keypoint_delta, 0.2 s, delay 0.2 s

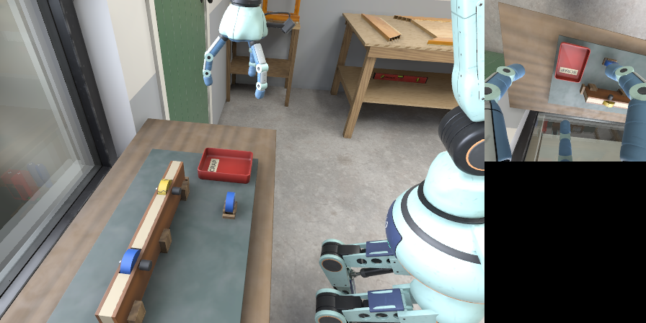R 5 256 614, -3 100 -2, -41 -3 -91, 119, tips 0 -68 147, 59 34 147, -59 34 147. Base. Camera 508, 2 62 79, 100 -4 0

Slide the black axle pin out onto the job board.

R489530463495507447465490537t500510500i484491500m516491500 B500500500
